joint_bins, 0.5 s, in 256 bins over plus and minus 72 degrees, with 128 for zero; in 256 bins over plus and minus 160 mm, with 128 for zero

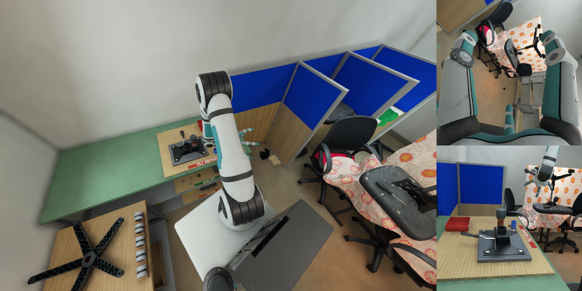R joints 20 47 121 -76 76 -117, 318 -348 1098, -49 -82 -29, -87 43 23, 158, tips 0 -90 147, 85 -28 147, 53 73 147, -53 73 147, -85 -28 147. Torso joints 876. Base. Camera -6 139 1814, 48 -37 -80, -61 -79 0

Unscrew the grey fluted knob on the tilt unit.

128 127 129 128 128 129 255 128 128 128 128 128 128 128 128 128 128 128 128 128 128 128 128 188 135 128
